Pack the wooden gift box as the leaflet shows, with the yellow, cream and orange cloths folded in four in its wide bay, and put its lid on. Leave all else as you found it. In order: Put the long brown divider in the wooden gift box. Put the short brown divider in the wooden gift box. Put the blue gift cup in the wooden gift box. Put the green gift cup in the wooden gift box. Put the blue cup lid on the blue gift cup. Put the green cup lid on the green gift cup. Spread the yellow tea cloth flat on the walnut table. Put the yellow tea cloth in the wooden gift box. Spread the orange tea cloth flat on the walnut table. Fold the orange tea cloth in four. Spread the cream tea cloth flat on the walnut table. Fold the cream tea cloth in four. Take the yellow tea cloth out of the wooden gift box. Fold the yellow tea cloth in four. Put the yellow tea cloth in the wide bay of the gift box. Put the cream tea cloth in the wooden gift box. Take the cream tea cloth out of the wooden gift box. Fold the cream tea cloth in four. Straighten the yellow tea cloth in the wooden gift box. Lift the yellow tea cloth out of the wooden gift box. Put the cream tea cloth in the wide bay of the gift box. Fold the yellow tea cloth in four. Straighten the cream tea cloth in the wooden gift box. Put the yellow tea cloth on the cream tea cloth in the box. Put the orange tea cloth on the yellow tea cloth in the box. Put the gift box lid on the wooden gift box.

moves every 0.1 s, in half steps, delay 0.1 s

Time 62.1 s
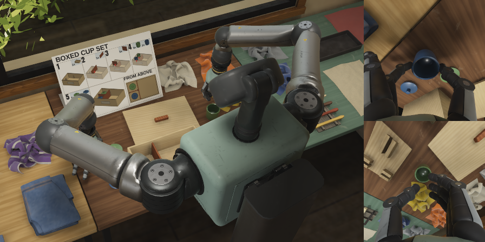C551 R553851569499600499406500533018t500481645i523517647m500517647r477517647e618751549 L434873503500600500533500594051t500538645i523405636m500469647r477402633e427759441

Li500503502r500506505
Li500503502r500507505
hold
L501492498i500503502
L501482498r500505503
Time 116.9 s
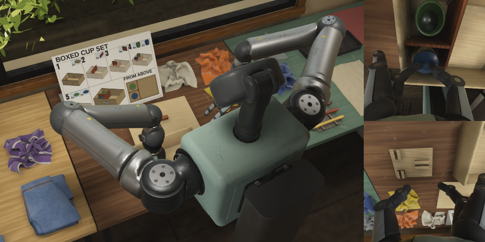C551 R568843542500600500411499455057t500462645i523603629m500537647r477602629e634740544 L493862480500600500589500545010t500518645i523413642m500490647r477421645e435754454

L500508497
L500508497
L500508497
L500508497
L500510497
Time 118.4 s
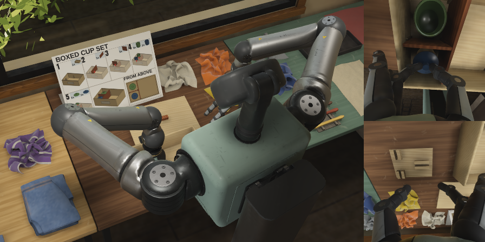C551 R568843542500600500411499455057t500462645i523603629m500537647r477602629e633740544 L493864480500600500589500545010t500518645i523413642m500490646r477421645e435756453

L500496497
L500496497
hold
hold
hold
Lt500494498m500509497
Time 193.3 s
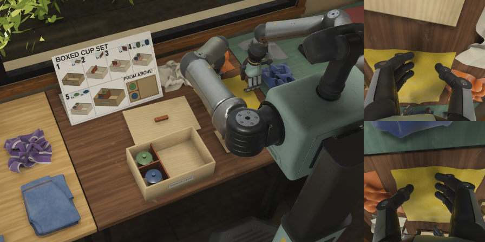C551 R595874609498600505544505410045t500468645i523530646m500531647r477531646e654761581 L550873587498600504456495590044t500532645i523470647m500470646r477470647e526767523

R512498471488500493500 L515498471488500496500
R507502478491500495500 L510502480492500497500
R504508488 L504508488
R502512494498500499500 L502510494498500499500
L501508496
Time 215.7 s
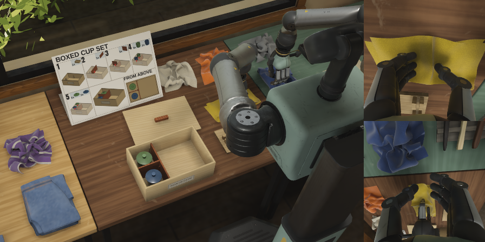C551 R620856603500600500544500410024t500478645i523520647m500520647r477520647e681750581 L577882586498600499590502544036t500530645i523476647m500477647r477476647e551771529

Lt500495500i500505500m500506500r500505500
Lt500495500i500505500m500506500r500506500
Lt500495500i500505500m500506500r500506500
Lt500495500i500505500m500506500r500506500
Lt500495500i500505500m500506500r500506500
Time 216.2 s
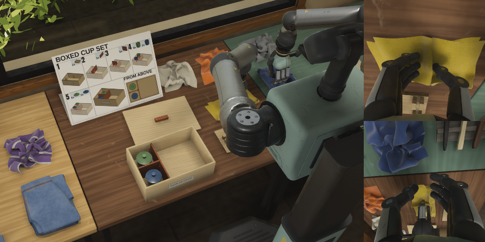C551 R620856603500600500544500410024t500478645i523520647m500520647r477520647e681750581 L577882586498600499590502544022t500525645i523483647m500485647r477483647e551771529

Lt500495500i500505500m500506500r500506500
Lt500495500i500505500m500506500r500506500
Lt500495500i500505500m500507500r500506500
Lt500495500i500505500m500507500r500506500
Lt500495500i500505500m500507499r500506499
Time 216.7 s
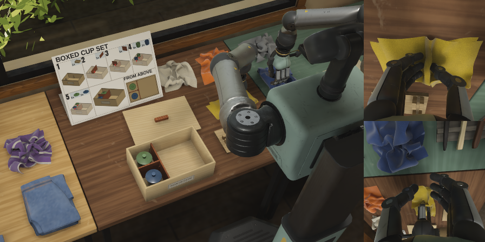C551 R620856603500600500544500410024t500478645i523520647m500520647r477520647e681750581 L577882586498600499590502544007t500519645i523490647m500494648r477492647e551771529

Lt500495500i500506500m500506499r500506500
Lt500494500i500506500m500503499r500506500
Lt500499500i500506500r500505500
Lt500496498i500502499m500505498r500502499
Lt500492497i500503498m500508497r500503498
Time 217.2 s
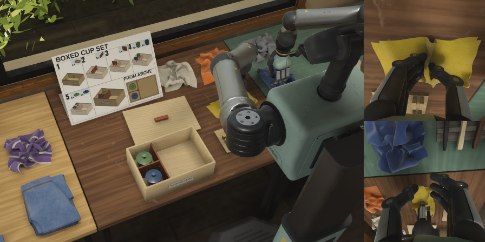C551 R620856603500600500544500410024t500478645i523520647m500520647r477520647e681750581 L577882586498600499590502544006t500518646i523498647m500494648r477498647e551771529

Lt500489496i500503498m500510496r500504497
Lr500504498
Lm500509497
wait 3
L498498496
L498492496
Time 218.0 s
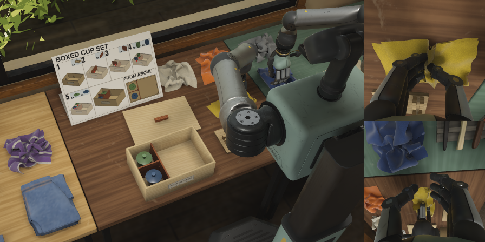C551 R620856603500600500544500410024t500478645i523520647m500520647r477520647e681750581 L577882586498600499590503544001t500514645i523499645m500496648r477501646e551771529

L498486496
L498478496
L499472494
L501468496501500498500
L500466497
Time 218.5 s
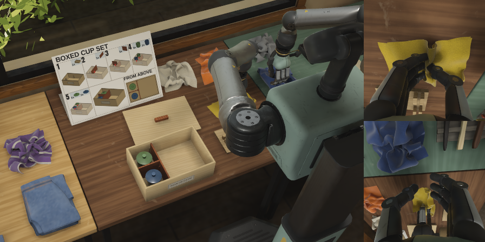C551 R620856603500600500544500410024t500478645i523520647m500520647r477520647e682750581 L577877586498600499590502544000t500514645i523500645m500496648r477501645e547767529

L498468496
L500468497
L498468496
L498468496
L500466497501500498500
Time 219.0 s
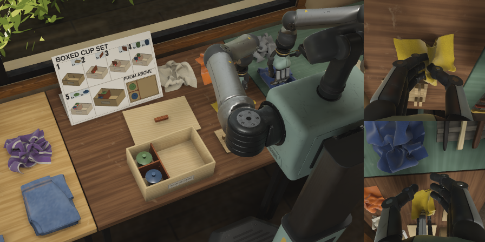C551 R620856603500600500544500410024t500478645i523520647m500520647r477520647e682750581 L577869586498600499590502544000t500514645i523500645m500496648r477501645e543761530

L500468497
L498468496
L499468494
L500466497500500497500
L500466497
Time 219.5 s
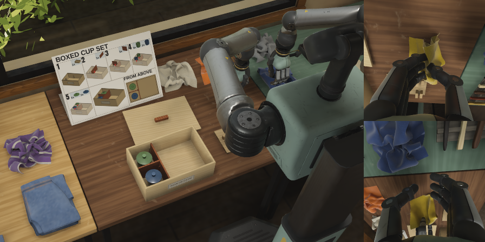C551 R620856603500600500544500410024t500478645i523520647m500520647r477520647e682750581 L577860586499600500590501544000t500514645i523500645m500496648r477501645e540756529

L498468496
L500470497
L500476497
L500480497
L500482497
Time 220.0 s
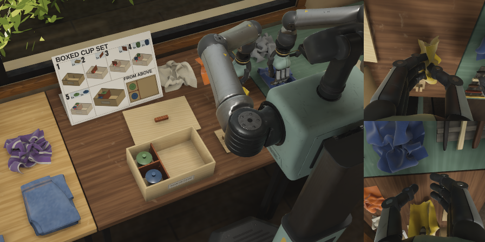C551 R620856603500600500544500410024t500478645i523520647m500520647r477520647e682750581 L577853586500600500590500544000t500514645i523500645m500496648r477501645e539752529

L498486496
L498490496
L500494497
hold
hold
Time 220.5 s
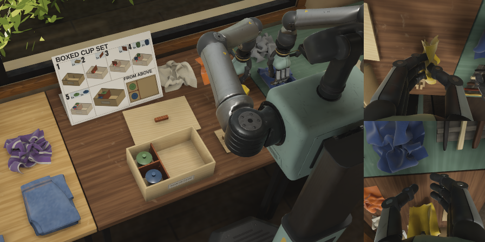C551 R620856603500600500544500410024t500478645i523520647m500520647r477520647e682750581 L577850586500600499590500544000t500514645i523500645m500496648r477501645e538750529

hold
hold
hold
hold
hold
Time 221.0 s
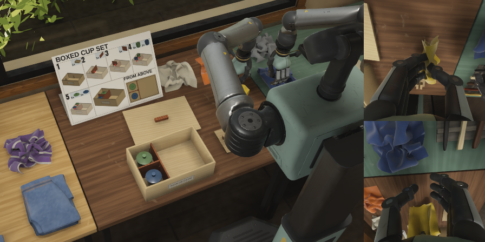C551 R620856603500600500544500410024t500478645i523520647m500520647r477520647e682750581 L577850586500600499590500544000t500514645i523500645m500496648r477501645e538750529

hold
hold
L499496489
L499492482
L498488473
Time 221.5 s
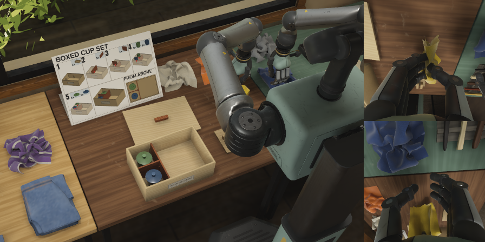C551 R620856603500600500544500410024t500478645i523520647m500520647r477520647e682750581 L577849584500600500590500544000t500514645i523500645m500496648r477501645e537749529

L497488465501500498500
L497484455
L498482450e469480488
L498482448e476468489
L499482446
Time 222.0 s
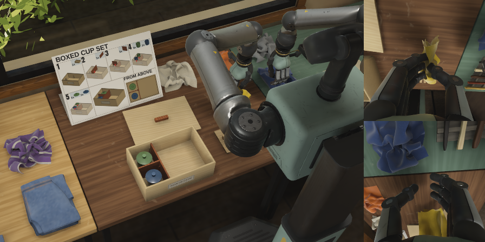C551 R620856603500600500544500410024t500478645i523520647m500520647r477520647e682750581 L577846574500600500590499544000t500514645i523500645m500496648r477501645e529746526

L499482446
L497482449
L494484447
L492486448
L490488449
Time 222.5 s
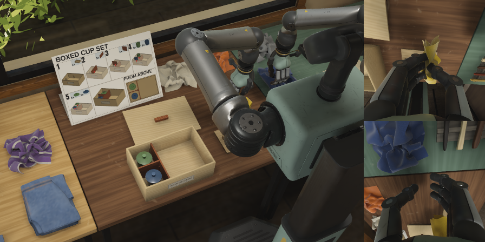C551 R620856603500600500544500410024t500478645i523520647m500520647r477520647e682750581 L576841559500600500590499544000t500514645i523500645m500496648r477501645e519741521

L486490450
L481494450e474482482
L478498450e476474481
L476498450e473480479
L476500450498498499500
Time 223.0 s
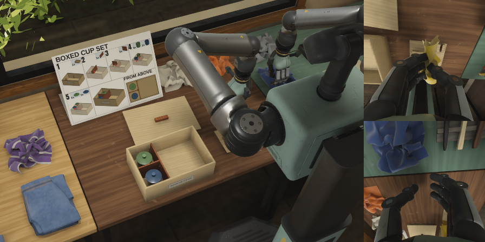C551 R620856603500600500544500410024t500478645i523520647m500520647r477520647e682750581 L570840546500600500590499543000t500514645i523500645m500496648r477501645e511736516

L474500452
L474500452
L474498452
L474498452
L474498452499498502500
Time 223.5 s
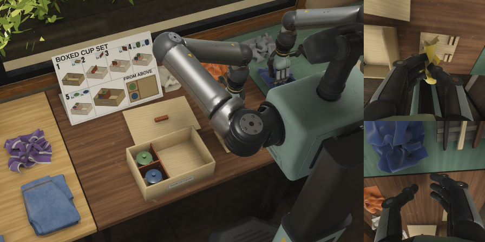C551 R620856603500600500544500410024t500478645i523520647m500520647r477520647e682750581 L563840533501600500590499544000t500514645i523500645m500496648r477501645e502736508

L473500453
R500498497 L471502456
L465502460
L460502466
L458504469e468498460
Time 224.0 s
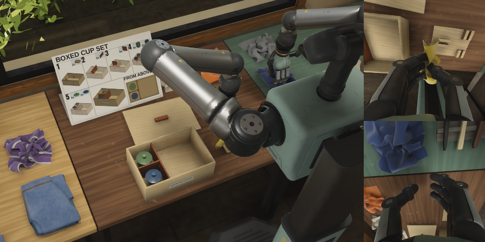C551 R620856603500600500544500410024t500478645i523520647m500520647r477520647e682750581 L556841523500600500589500545000t500514645i523500645m500496648r477501645e495736501

L455504470
L454504474
L453504476e462516447
L451504474
L453504473
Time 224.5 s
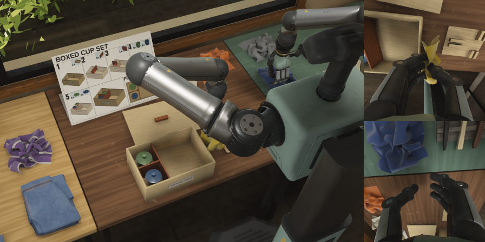C551 R620856603500600500544500410024t500478645i523520647m500520647r477520647e682750581 L543842516500600500589500545000t500514645i523500645m500496648r477501645e485738488

L456504475
L465504480
L474502485
L486500492
hold
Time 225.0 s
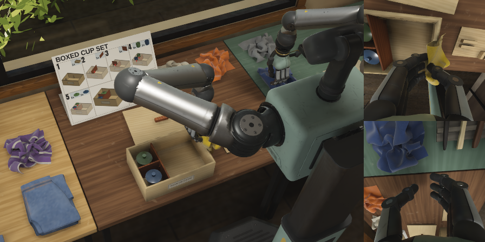C551 R620855603500600500544500410024t500478645i523520647m500520647r477520647e682750581 L533843511501600500589500545000t500514645i523500645m500496648r477501645e478740474

L501498498502500501500
hold
hold
hold
hold
L497504498
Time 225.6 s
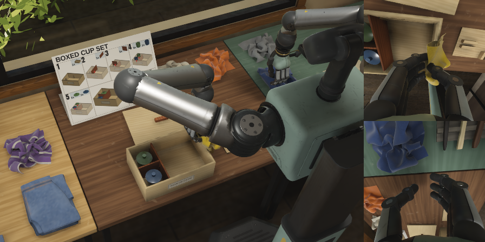C551 R620856603500600500544500410024t500478645i523520647m500520647r477520647e682750581 L533843511500600500589500545000t500514645i523500645m500496648r477501645e478740474

L492510497
L488516496
L487520494
L485522493
L484522495500502500500
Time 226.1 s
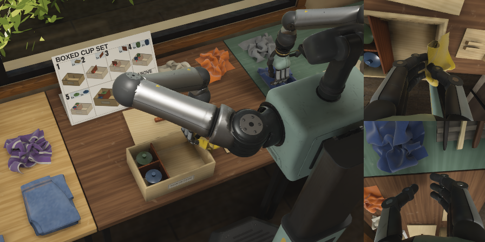C551 R620856603500600500544500410024t500478645i523520647m500520647r477520647e682750581 L530848510500600500589500545000t500514645i523500645m500496648r477501645e477743472

L484520495
L485520493
L485522493
L485522493
L487522494
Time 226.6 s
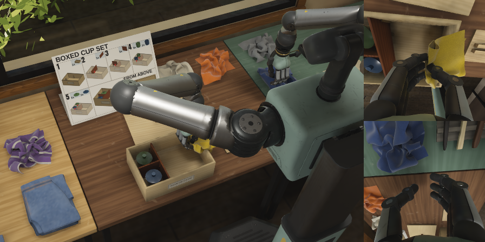C551 R620856603500600500544500410024t500478645i523520647m500520647r477520647e682750581 L525854509500600500590500544000t500514645i523500645m500496648r477501645e475747468

L487522494
L488524493
L491524493
L491524493e496524489
L491524493e496526486
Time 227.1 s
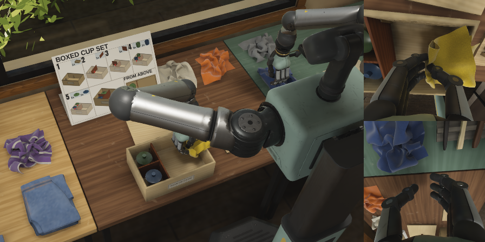C551 R620856603500600500544500410024t500478645i523520647m500520647r477520647e682750581 L522861508500600500590500544000t500514645i523500645m500496648r477501645e474752465

L489524494
L489524494
L491526493
L489524494
L489522491
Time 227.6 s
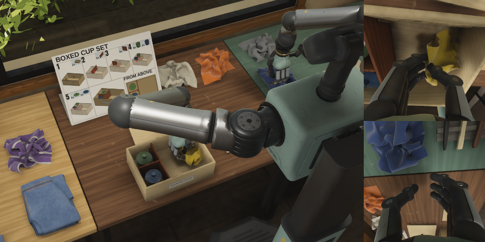C551 R620856603500600500544500410024t500478645i523520647m500520647r477520647e682750581 L519869506501600500590500544000t500514645i523500645m500496648r477501645e474756463

L487522490
L488522493
L486522492
L488520493
L491516493
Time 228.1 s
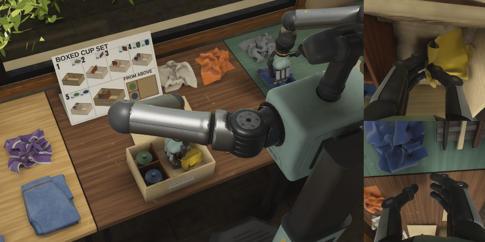C551 R620856603500600500544500410024t500478645i523520647m500520647r477520647e682750581 L515875505501600500590500544000t500514645i523500645m500496648r477501645e474758461

L492512494e500518487
L494510495502500501500e500518487
L495508493e501508496
L497506495e500502500
Le502504501
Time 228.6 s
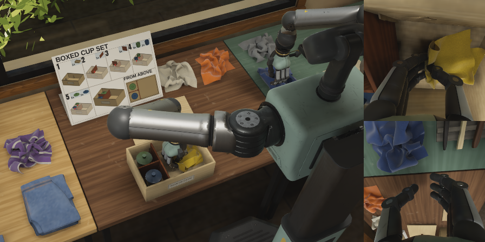C551 R620855603500600500544500410024t500478645i523520647m500520647r477520647e682750581 L513878503500600500590500544000t500514645i523500645m500496648r477501645e474761458

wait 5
L503498500
hold
hold
hold
L500500500499500502500
L498500499498500503500
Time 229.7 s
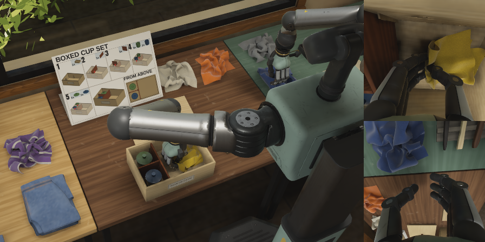C551 R620856603500600500544500410024t500478645i523520647m500520647r477520647e681750581 L513878503500600500590500544000t500514645i523500645m500496648r477501645e474762458

L497498498498500506500
L495498496497500508500
L495498496497500508500
L497498498497500508500
L495498496495500509500
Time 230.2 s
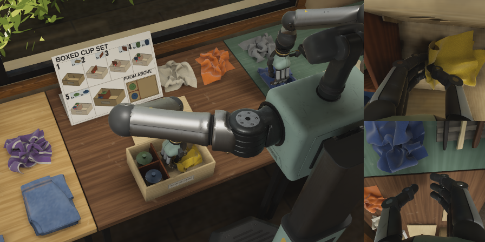C551 R620856603500600500544500410024t500478645i523520647m500520647r477520647e681750581 L512878503494600497590506544000t500514645i523500645m500496648r477501645e474762462

L494498498495500509500
L495498496497500508500
L495498496497500508500
L495498496497500508500
L497498498497500508500
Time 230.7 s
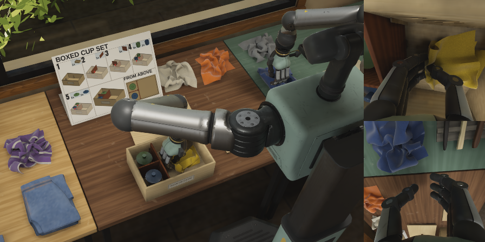C551 R620856603500600500544500410024t500478645i523520647m500520647r477520647e681750581 L510878503487599494589515543000t500514645i523500645m500496648r477501645e476762467

L497498498497500508500
L497498498498500506500
L497498498498500503500
L500500497498500503500
hold
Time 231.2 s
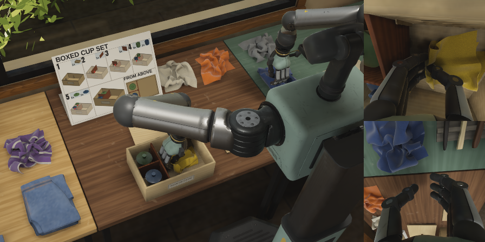C551 R620856603500600500544500410024t500478645i523520647m500520647r477520647e681750581 L509878502482598491588520543000t500514645i523500645m500496648r477501645e477763471

hold
L500498500
hold
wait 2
L502498494
L505498491
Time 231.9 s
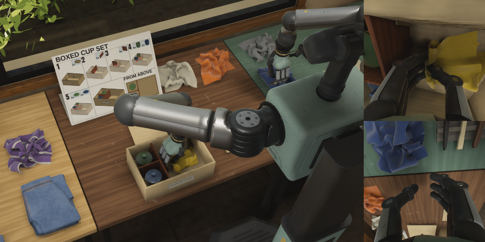C551 R620856603500600500544500410024t500478645i523520647m500520647r477520647e681750581 L509878502481598491588521543000t500514645i523500645m500496648r477501645e477763471

L508500486
L511500483
L511498483
L511498483
L510500485
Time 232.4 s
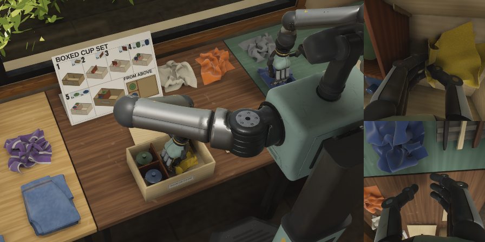C551 R620856603500600500544500410024t500478645i523520647m500520647r477520647e681750581 L511877499481598491588521543000t500514645i523500645m500496648r477501645e477763470

L507500488
L506500489
L506498492
L504498495
hold
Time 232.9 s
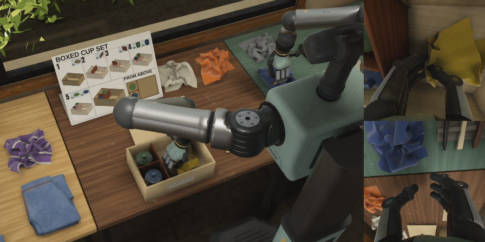C551 R620856603500600500544500410024t500478645i523520647m500520647r477520647e681750581 L512878496481598491588521543000t500514645i523500645m500496648r477501645e477764469

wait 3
Lt500494498i500499500m500506497r500500499
Lt500498499i500493501m500499498r500493501
Lt500502500i500487501m500491498r500486501
Lt500504500i500485501m500489498r500484501
Lt500505501m500489499
Lm500494500
hold
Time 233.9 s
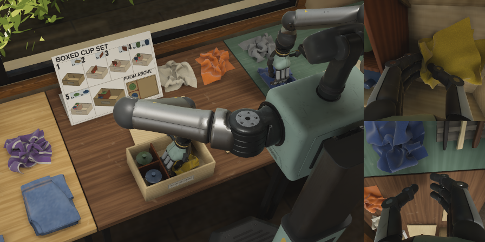C551 R620856603500600500544500410024t500478645i523520647m500520647r477520647e681750581 L512878496481598491588521543013t500516645i523485646m500485646r477485646e477764469

Lt500501500
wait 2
L501492498
L501486498
L501478498
L501472498
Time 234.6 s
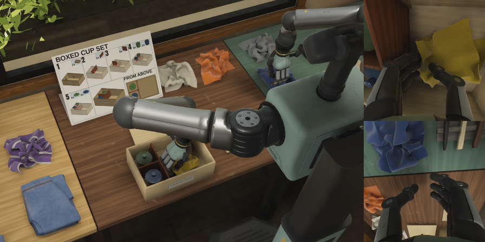C551 R620856603500600500544500410024t500478645i523520647m500520647r477520647e681750581 L512876496481598491588521543016t500518645i523484647m500484646r477484646e476763469

L501464498
L500460500
L503458502502500497500
L505460504502500494500
L505462509503500492500e494476482
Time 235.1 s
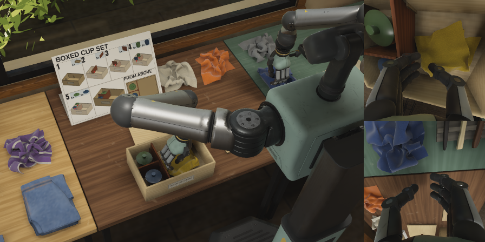C551 R620856603500600500544500410024t500478645i523520647m500520647r477520647e681750581 L513866497483598492588519543016t500518645i523484647m500484646r477484646e474757465

L506462512505500491500e492472478
L509464512504500488500
L510464513506500487500
L509468512507500488500
L504472511506500489500
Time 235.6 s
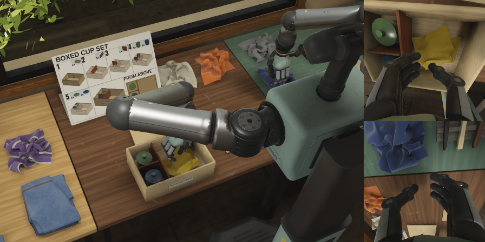C551 R620856603500600500544500410024t500478645i523520647m500520647r477520647e681750581 L515856500493600496590508544016t500518645i523484647m500484646r477484646e473752456

L504476508503500492500
L505480507502500494500
L505484507504500495500
L505490504502500497500
L503494500
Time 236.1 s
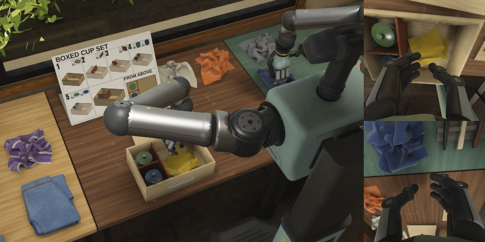C551 R620856603500600500544500410024t500478645i523520647m500520647r477520647e681750581 L516851503499600500590501544016t500518645i523484647m500484646r477484646e472750452

hold
hold
L501500498501498498500t500498500i500502500m500501500r500501500
L500500500501496498500t500495500i500505500m500504500r500504500
L502500501501494498500
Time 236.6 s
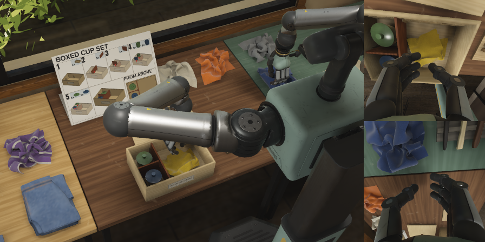C551 R620856603500600500544500410024t500478645i523520647m500520647r477520647e681750581 L516850503501600500589499545014t500516645i523485647m500485646r477485646e472750451

L502500501503492500500t500495500i500505500m500504500r500504500
L502500501503488500500t500495500i500505500m500504500r500505500
L502500501503486500500t500495500i500505500m500504500
L500502503503486500500t500495500i500505500m500504500r500505500
L500502503504486498500t500495500i500505500m500504500r500505500
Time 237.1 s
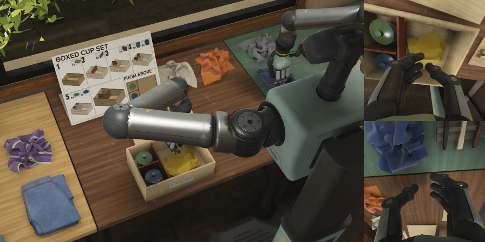C551 R620856603500600500544500410024t500478645i523520647m500520647r477520647e681750581 L516851504501600503584498555001t500510645i523492647m500491646r477491646e472751450

L500500503504484498500m500504500r500505500
L502500501503484500500t500499500i500501500m500499500r500501500
L502502501503486500500t500496498i500502499m500502499r500502499
L503502502504486498500t500492496i500504498m500504498r500503498
L502502501504486498500m500505498
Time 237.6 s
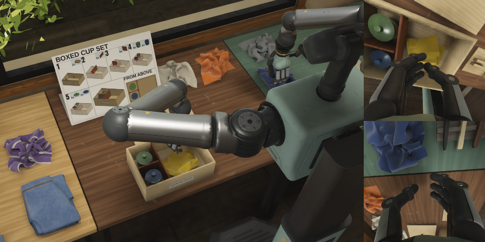C551 R620856603500600500544500410024t500478645i523520647m500520647r477520647e681750581 L516852505502600506575494566000t500506644i523496646m500492647r477495646e472752448

L502502501503486500500t500496499i500502500m500504499r500501500
L500500503503486500500t500498500i500499501m500503500r500499501
L500500503504486498500m500503499
L500502503504486498500t500498499m500504499
L502502501504484498500i500500499
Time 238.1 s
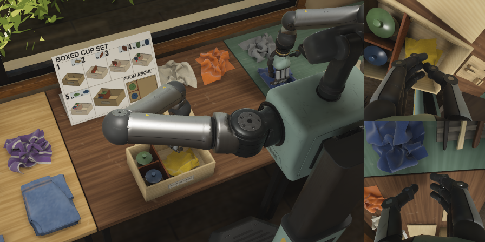C551 R620856603500600500544500410024t500478645i523520647m500520647r477520647e681750581 L516853506502600509566492575000t500506645i523498646m500491647r477496646e472752446

L503500502503484500500i500501500
L503500502503486500500
L500502503504486498500
L500502503504486498500
L500500503503486500500t500497499
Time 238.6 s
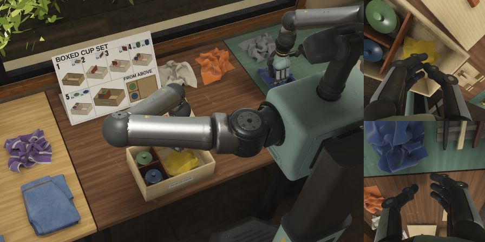C551 R620856603500600500544500410024t500478645i523520647m500520647r477520647e681750581 L516853507502599513553488584000t500506645i523498646m500491647r477496646e472753445

L500500503503486500500i500499500
L503502502504486498500
L503502502504486498500
L502502501503486500500e498494506
L500500503503486500500
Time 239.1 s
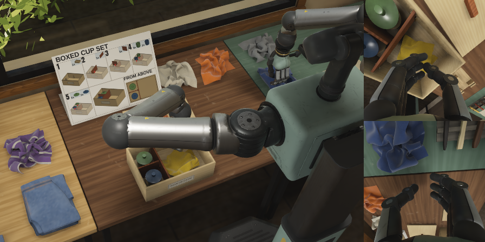C551 R620855603500600500544500410024t500478645i523520647m500520647r477520647e681750581 L516854508501599516541485590000t500506645i523497646m500491647r477496646e472754445

L500500503504484498500
L502502501504486498500
L502502501503486500500
L500500503503486500500
hold
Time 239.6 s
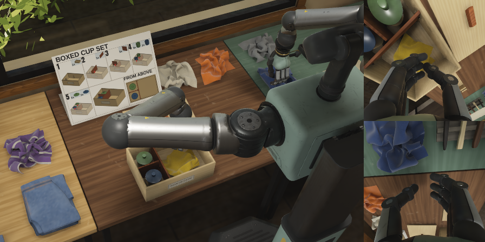C551 R620855603500600500544500410024t500478645i523520647m500520647r477520647e681750581 L516855510500598519528482594000t500506645i523497646m500491647r477496646e472754444

hold
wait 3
L501500498500498500500
L503500500503492500500
L502500501504488498500
L500500503503486500500t500498499
